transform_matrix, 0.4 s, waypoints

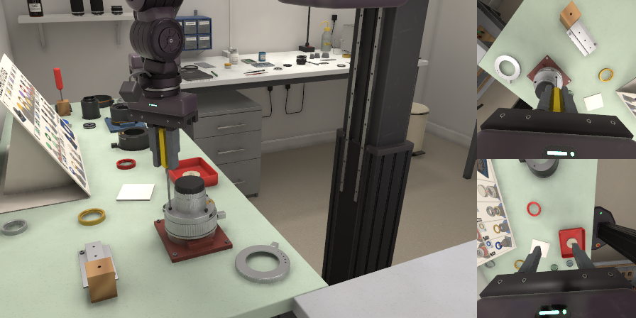R 386 -199 182, 1 0 -100, -100 1 -1, 62. L 448 103 170, 0 0 -100, 66 -75 -1, 20. Base. Camera 611 774 471, -38 -84 -40, -91 41 1
right matrix: -0.008 -1.000 0.006 0.386 -1.000 0.008 -0.001 -0.199 0.001 -0.006 -1.000 0.182; gripper: 0.062
left matrix: 0.748 0.663 -0.004 0.448 0.663 -0.748 0.004 0.103 0.000 -0.005 -1.000 0.170; gripper: 0.020
base: 0.000 0.000 0.000

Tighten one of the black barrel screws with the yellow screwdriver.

right matrix: -0.008 -1.000 0.005 0.386 -1.000 0.008 -0.003 -0.199 0.003 -0.005 -1.000 0.181
left matrix: 0.972 -0.233 -0.003 0.448 -0.233 -0.972 0.004 0.100 -0.004 -0.003 -1.000 0.168; gripper: 0.000
